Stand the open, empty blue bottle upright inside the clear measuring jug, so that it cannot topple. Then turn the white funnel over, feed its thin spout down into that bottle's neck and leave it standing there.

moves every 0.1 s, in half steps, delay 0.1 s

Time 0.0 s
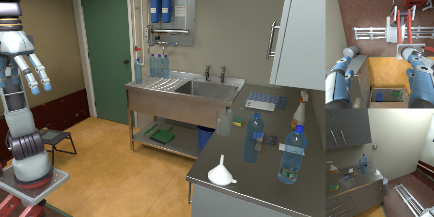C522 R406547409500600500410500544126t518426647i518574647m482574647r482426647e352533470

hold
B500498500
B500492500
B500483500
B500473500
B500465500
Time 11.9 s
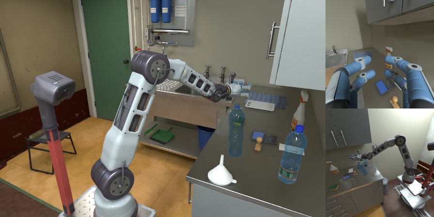C522 R610591542580511559559501419027t518475645i518518644m482517643r482483643e493543451

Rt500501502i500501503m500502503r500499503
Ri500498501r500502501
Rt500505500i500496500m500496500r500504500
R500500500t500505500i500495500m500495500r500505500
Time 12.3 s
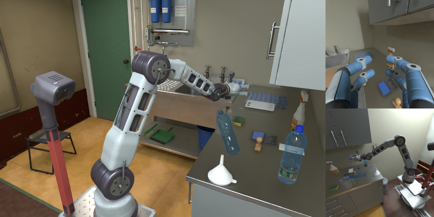C522 R610591543579510560560501420030t518475647i518521647m482520646r482480647e493543452

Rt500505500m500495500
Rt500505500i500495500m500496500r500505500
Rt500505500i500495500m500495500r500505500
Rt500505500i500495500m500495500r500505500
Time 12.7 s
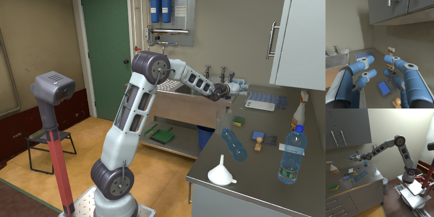C522 R610591543579510560560501420019t518481647i518516647m482515646r482485647e493543452

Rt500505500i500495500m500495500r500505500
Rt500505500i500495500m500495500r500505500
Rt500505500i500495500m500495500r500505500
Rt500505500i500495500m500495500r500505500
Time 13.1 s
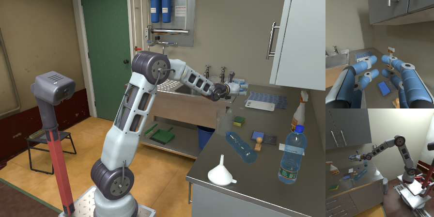C522 R610591543579510560560501420007t518487647i518510647m482510647r482491647e493543452

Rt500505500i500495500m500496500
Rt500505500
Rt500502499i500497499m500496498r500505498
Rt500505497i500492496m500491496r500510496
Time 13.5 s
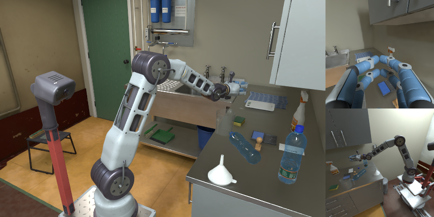C522 R610591543579510560560501420000t518492647i518506647m482507647r482493647e493543452

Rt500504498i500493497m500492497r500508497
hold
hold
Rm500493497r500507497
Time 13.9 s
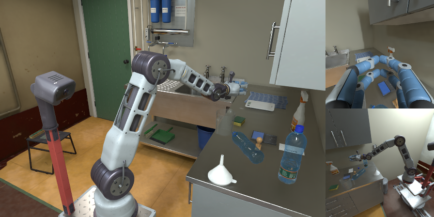C522 R610591543579510560560501420000t518493646i518505647m482506647r482494647e493543452

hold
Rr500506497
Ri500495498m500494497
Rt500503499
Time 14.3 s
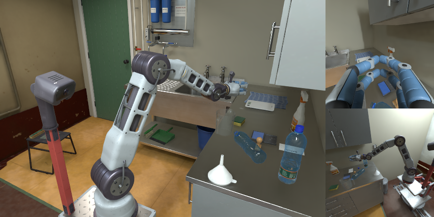C522 R610591543579510560560501420000t518493647i518505647m482506647r482494647e493543452

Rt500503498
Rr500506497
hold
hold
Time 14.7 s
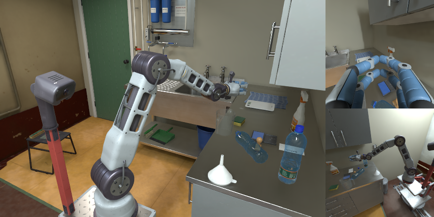C522 R610591543579510560560501420000t518493646i518505647m482506647r482494647e493543452

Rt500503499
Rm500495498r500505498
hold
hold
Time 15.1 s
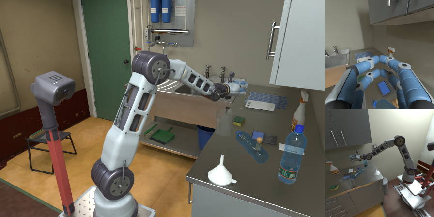C522 R610591543579510560560501420000t518493646i518505647m482506647r482494647e493543452

Ri500496498
R500504500499500502500t500497501i500501500m500501500r500499500
R500514500494498508500t500475504i500525504m500525504r500475504
R502530499488498516500t500452502i500552502m500552502r500448502
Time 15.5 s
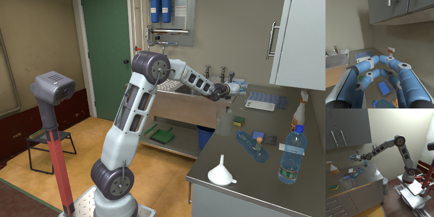C522 R610591543579511560560501420000t518492647i518506647m482506647r482493647e493543452

R504548499480496526500t500448499i500557499m500557499r500443499
R506570500472498536500t500464496i500540496m500540496r500460496
R508586498466500544500
R507594502460498546500m500506498r500495498
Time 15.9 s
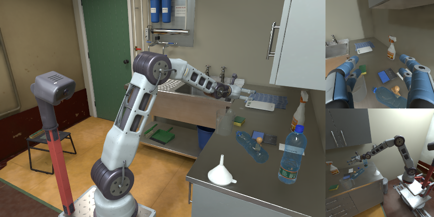C522 R610601543575532558562500421105t518438648i518559649m482561649r482439649e495544452

R506596500458496546500i500502499r500499499
R508590500454490537500t500501500m500500499
R508576500450478523500
R507562502449468511500
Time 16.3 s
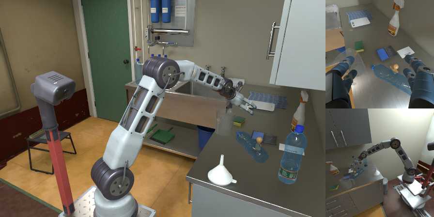C522 R611621543558567546564496424116t518434647i518566647m482566647r482434647e503550459

R507554502452460504500i500499500m500499500r500501500
R507548504455456501500
R509546504457454501500
R510546506459452502500
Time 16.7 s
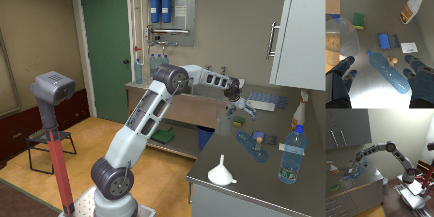C522 R612634543544583533582477448114t518435647i518565647m482565646r482435647e512558465

R510546506460452504500
R510544506462452504500
R510542508466452505500
R512538505472458505500
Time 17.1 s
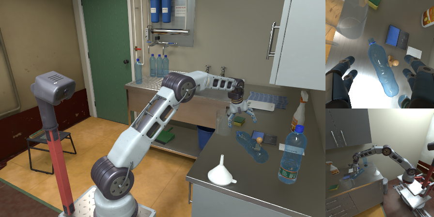C522 R614643544533592521594469487114t518435647i518565647m482565647r482435647e520569472

R510530506480468503500
R507518502486480502500
R502508501492488502500
R502504499
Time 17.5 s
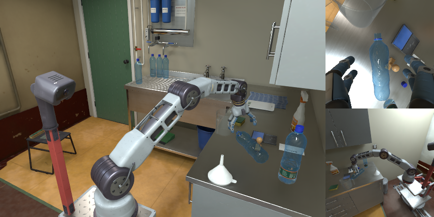C522 R616649545526596513595472515114t518435647i518565647m482565647r482435647e526578477

hold
R501502502
hold
hold
R502508499t500503500i500496500m500496500r500503500
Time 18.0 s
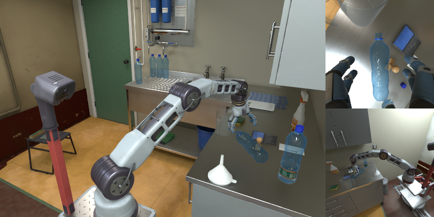C522 R616650545525596513595473517114t518435647i518565647m482565647r482435647e526580478

R504520501t500507500i500495500m500495500r500506500
R511540503t500510500i500495500m500495500r500509500
R514554505t500503500i500495500m500495500r500504500
R518566506t500501500i500495500m500495500r500504500
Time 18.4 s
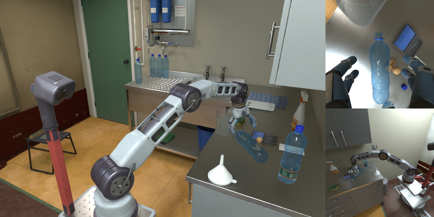C522 R617654545525596513595473517103t518441647i518560647m482561646r482441647e527581478

R518568506499500498500i500496500m500495500
R517562508t500502500m500497500
R514548507m500499500r500499500
R509532504t500503501i500493501m500493501r500506501
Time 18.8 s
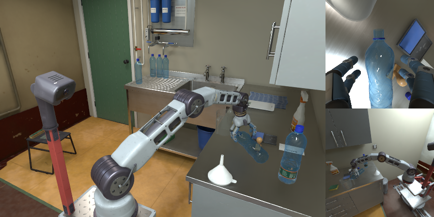C522 R620667546526596512595472517097t518443647i518556647m482555646r482444647e531589481

R504516501t500501500i500499500m500499500r500501500
R500504500500500500500t500502500i500497500m500497500r500502500
R500502500t500500499i500503499m500503499r500498499
Ri500502500m500502500
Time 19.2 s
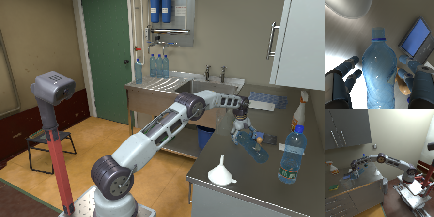C522 R621672547526596512595472517092t518445647i518553647m482553647r482446647e532592481

hold
Rt500502500i500497500m500497500r500501500
Rt500506500i500495500m500495500r500505500
Rm500495500
Ri500495500m500495500r500505500
Ri500495500m500495500r500505500
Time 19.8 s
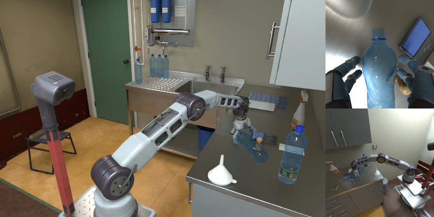C522 R621672547526596512595472517085t518450646i518551647m482550646r482449647e532592481

Rt500501500i500495500m500495500r500505500
Rt500502500i500495500m500495500r500505500
Rt500503500i500495500m500495500r500505500
Rt500504500i500495500m500495500r500505500
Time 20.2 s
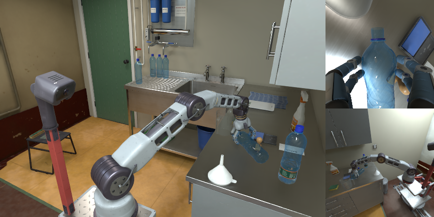C522 R621672547526596512595472517077t518452646i518545647m482544646r482454647e532592481

Rt500499500i500499500m500499500r500501500
Rt500503500i500493500m500493500r500507500
Rt500508500i500487499m500487499r500513499
Rt500512499i500483498m500483498r500518498
hold
Rt500510500
Rr500516499
hold
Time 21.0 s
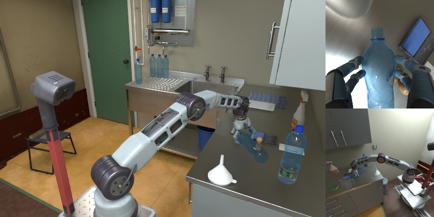C522 R621672547526596512595472517070t518455646i518541646m482541646r482457646e532592481

R500498500
R498488501
R496476499500502500500
R493454496502504499500
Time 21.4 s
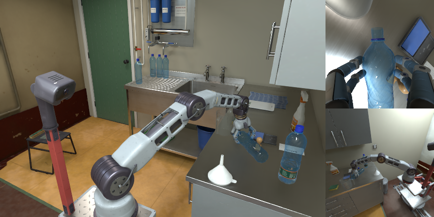C522 R621670547526596512595472517069t518456647i518541646m482540646r482458647e532592481

R488434493504508499500
R485416491514522496500
R483414492524536496500
R485420489534550495500
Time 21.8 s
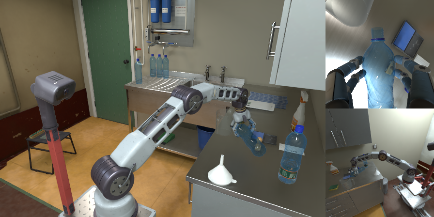C522 R619656546529594515595470505068t518456647i518540646m482540646r482458647e528583479

R485430491542560495500
R488438493549564498500
R488438493553562498500
R488436493557558497500
